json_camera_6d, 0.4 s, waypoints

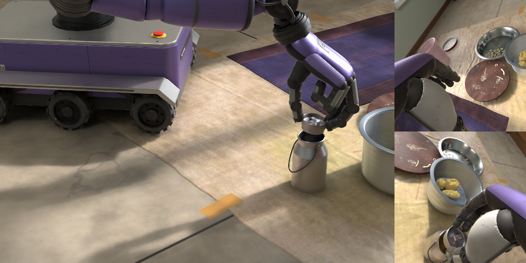R 303 -39 1693, -11 86 50, 98 16 -6, 54, tips 27 42 217, 42 121 219, 11 123 219, -18 74 98, -39 74 89. L 380 -462 1966, 2 87 49, -99 -5 13, 168, tips 26 18 216, 37 -182 218, 7 -183 219, -22 -184 213, -49 -181 180. Camera 1014, -3 -87 -49
{"right": {"position": [0.303, -0.039, 1.693], "rotation": [0.135, -0.489, 0.862, 0.984, 0.165, -0.061], "gripper": 0.054, "thumb": [0.027, 0.042, 0.217], "index": [0.042, 0.121, 0.219], "middle": [0.011, 0.123, 0.219], "ring": [-0.018, 0.074, 0.098], "little": [-0.039, 0.074, 0.089]}, "left": {"position": [0.380, -0.462, 1.966], "rotation": [-0.136, 0.488, -0.862, -0.990, -0.047, 0.130], "gripper": 0.168, "thumb": [0.026, 0.018, 0.216], "index": [0.037, -0.182, 0.218], "middle": [0.007, -0.183, 0.219], "ring": [-0.022, -0.184, 0.213], "little": [-0.049, -0.181, 0.180]}}

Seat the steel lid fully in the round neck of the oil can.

{"right": {"position": [0.299, -0.032, 1.697], "rotation": [0.136, -0.489, 0.862, 0.984, 0.164, -0.062], "gripper": 0.039, "thumb": [0.030, 0.077, 0.208], "index": [0.039, 0.104, 0.215], "middle": [0.011, 0.106, 0.214], "ring": [-0.018, 0.075, 0.098], "little": [-0.038, 0.073, 0.089]}, "left": {"position": [0.380, -0.462, 1.966], "rotation": [-0.136, 0.488, -0.862, -0.990, -0.046, 0.130], "gripper": 0.168, "thumb": [0.026, 0.018, 0.216], "index": [0.037, -0.182, 0.218], "middle": [0.007, -0.183, 0.219], "ring": [-0.022, -0.184, 0.213], "little": [-0.049, -0.181, 0.180]}}
